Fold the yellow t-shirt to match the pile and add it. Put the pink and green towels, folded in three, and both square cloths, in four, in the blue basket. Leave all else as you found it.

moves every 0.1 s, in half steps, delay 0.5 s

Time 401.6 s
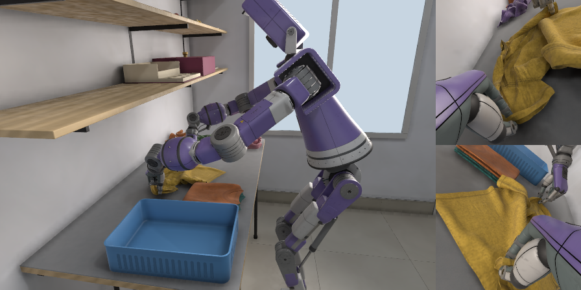C518 R462627592500600500480500402000t516539623i518555624m507545563r490543556e534559626 L434628515500600500542500409000t516461623i517445624m507455563r490457556e505561460

R500500500 L500500500i501514494
hold
hold
hold
hold
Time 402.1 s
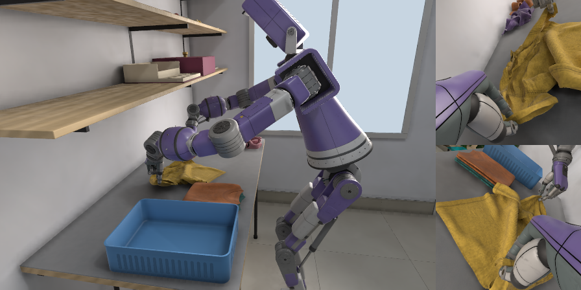C518 R463618597500600500480500402000t516539623i516555624m507545563r490543556e535556630 L434619517500600500542500409000t516461623i518445624m507455563r490457556e504557457

hold
R500494519501506504500 L502494507501502503500
R501488539499510508500 L506488513501504504500
R501484549500512513500 L507484515500504506500
R501486549500512513500 L505484515502504507500
R500486547500512513500 L505484515502504507500
R500484547500512513500 L505484515502504507500
R500486547500512511500 L505484515502504507500
